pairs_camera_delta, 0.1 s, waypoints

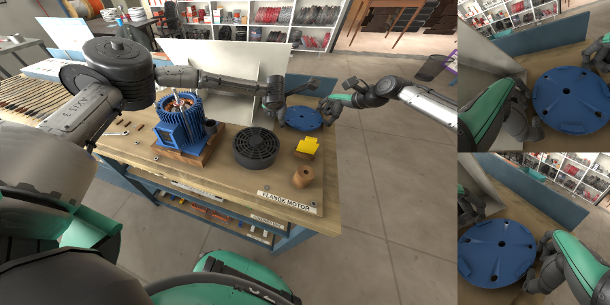R 352 -129 593, -27 60 75, 2 -78 63, 24, tips 16 20 106, 16 74 108, 7 43 74, -10 40 66, -22 39 60. L 207 -127 600, 37 59 71, -2 77 -63, 24, tips 16 -20 107, 16 -74 108, 6 -43 74, -10 -40 66, -21 -39 60. Base. Head 21 43. Camera 411, -5 -63 -77

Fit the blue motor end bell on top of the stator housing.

R: position x=-8 y=+0 z=+0 grip=-1 thumb thumb_x=+0 thumb_y=+0 thumb_z=+0 index index_x=+0 index_y=+0 index_z=+0 middle middle_x=+0 middle_y=+0 middle_z=-1 ring ring_x=+0 ring_y=+0 ring_z=+0 little little_x=+1 little_y=+0 little_z=-1 | L: position x=+9 y=+0 z=-1 rotation rx=+0.5 ry=+0.4 rz=-0.3 grip=+1 thumb thumb_x=+1 thumb_y=+1 thumb_z=+1 index index_x=+0 index_y=+0 index_z=+0 middle middle_x=+0 middle_y=+0 middle_z=-1 ring ring_x=+0 ring_y=+0 ring_z=+0 little little_x=+0 little_y=+0 little_z=+0 | base forward=+0 left=+1 turn_left=+0.0
